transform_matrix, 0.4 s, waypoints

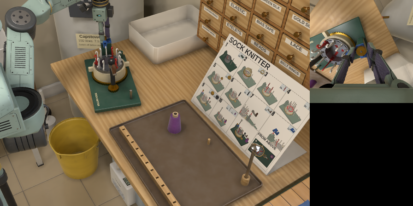R 650 471 141, 0 0 -100, 56 83 0, 32. Base. Camera 195 -811 1016, 35 64 -68, 88 -47 2
matrix: -0.829 0.559 -0.003 0.650 0.559 0.829 0.002 0.471 0.004 0.000 -1.000 0.141; gripper: 0.032
base: 0.000 0.000 0.000

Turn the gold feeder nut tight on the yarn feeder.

matrix: -0.994 -0.107 -0.004 0.650 -0.107 0.994 0.000 0.471 0.004 0.000 -1.000 0.141; gripper: 0.000
base: 0.000 0.000 -0.001
